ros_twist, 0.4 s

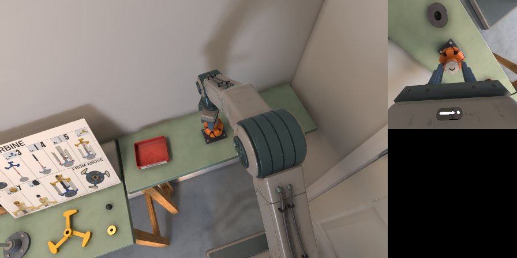R 626 2 112, 0 1 -100, -81 59 0, 44. Base. Camera 198 123 907, 47 -5 -88, -30 -95 -11

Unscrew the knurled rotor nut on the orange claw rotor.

twist: {linear: {x: -0.001, y: -0.001, z: 0.000}, angular: {x: 0.01, y: 0.00, z: -0.73}}
gripper: {position: 0.004}
cmd_vel: {linear: {x: 0.000, y: 0.000}, angular: {z: 0.000}}
